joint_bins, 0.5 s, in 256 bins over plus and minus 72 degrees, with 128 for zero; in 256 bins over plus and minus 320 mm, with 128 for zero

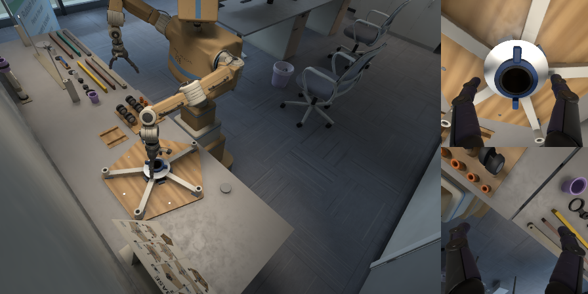R joints 133 57 -128 130 -76 15 -152, 299 -361 188, 0 -1 -100, 64 -77 0, 126, tips 0 -85 140, 0 85 140. L joints 97 12 -130 49 -62 29 -10, 519 281 75, 0 -1 -100, 79 61 0, 126, tips 0 74 146, 0 -71 147. Torso joints 502. Base. Camera 837 942 1067, -50 -41 -76, -72 69 9

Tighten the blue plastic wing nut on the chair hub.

128 128 128 128 128 128 128 255 128 128 128 128 128 128 129 122 135 134 124 123 137 255 128 129 128 128 128 128 128 128 128 128
